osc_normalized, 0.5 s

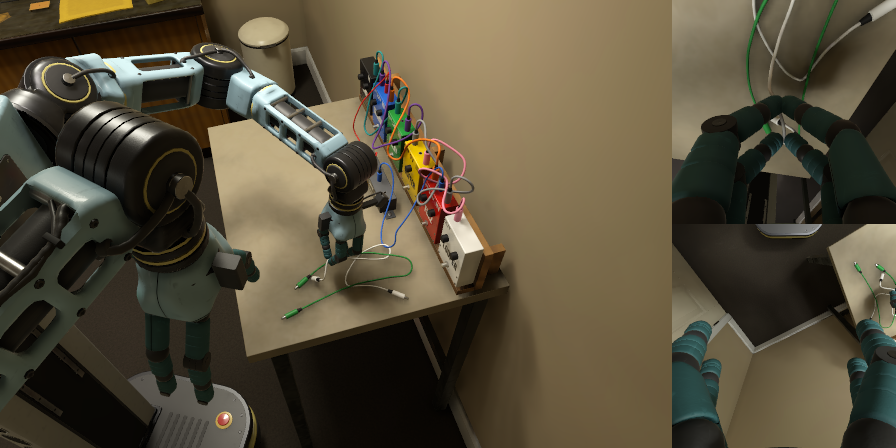R 411 -31 445, 0 0 -100, 0 100 0, 112, tips 19 -66 131, 19 66 131, -19 66 131, -19 -66 131. L 446 318 94, -10 -9 -99, 68 -74 0, 0, tips 19 4 132, 19 -7 133, -19 -8 133, -19 8 133. Base. Camera 601 -224 888, -17 60 -78, 97 23 -4

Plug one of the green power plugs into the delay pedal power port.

[0.000, 0.000, 0.000, 0.000, 0.000, 0.000, -1.00, 0.000, 0.000, 0.000, 0.000, 0.000, 0.000, 0.000, 0.000, 0.000, 0.000, 0.000, 0.000, 0.111, 0.106, -0.263, 0.301, -0.318, -0.003, 1.00, 0.000, 0.000, 0.000, 0.000, 0.000, 0.000, 0.000, 0.000, 0.000, 0.000, 0.000, 0.000, 0.000, 0.000, 0.000]
